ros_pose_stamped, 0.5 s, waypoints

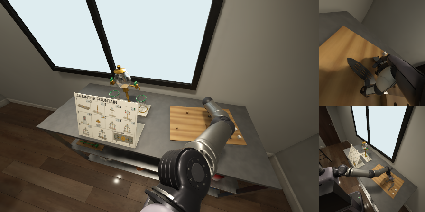R -47 -718 18, 0 -15 -99, -100 -1 1, 25, tips 13 13 90, 13 65 91, 5 37 62, -9 33 55. Base. Head -61 46. Camera 88 -74 682, 34 -61 -72, -88 -48 0
pose: {position: {x: -0.0469, y: -0.7179, z: 0.0183}, orientation: {x: 0.710, y: -0.700, z: 0.052, w: 0.056}}
gripper: {position: 0.0252}
thumb: {thumb_x: 0.0130, thumb_y: 0.0132, thumb_z: 0.0901}
index: {index_x: 0.0133, index_y: 0.0652, index_z: 0.0914}
middle: {middle_x: 0.0055, middle_y: 0.0366, middle_z: 0.0621}
ring: {ring_x: -0.0086, ring_y: 0.0334, ring_z: 0.0553}
base: {forward: 0.0000, left: 0.0000, turn_left: 0.000}
head: {pan: -1.069, tilt: 0.799}

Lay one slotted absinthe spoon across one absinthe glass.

pose: {position: {x: -0.0468, y: -0.7195, z: 0.0027}, orientation: {x: 0.710, y: -0.700, z: 0.053, w: 0.056}}
thumb: {thumb_x: 0.0129, thumb_y: 0.0136, thumb_z: 0.0905}
index: {index_x: 0.0132, index_y: 0.0649, index_z: 0.0907}
middle: {middle_x: 0.0055, middle_y: 0.0367, middle_z: 0.0626}
ring: {ring_x: -0.0086, ring_y: 0.0334, ring_z: 0.0554}
